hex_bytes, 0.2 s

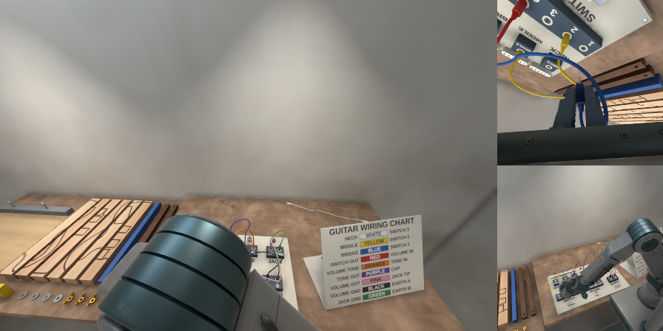R -309 614 301, -27 76 59, -73 24 -64, 11. Base. Camera 769, 0 53 85, 100 0 0

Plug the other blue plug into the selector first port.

96483489F7EC8099DEFF8800800800
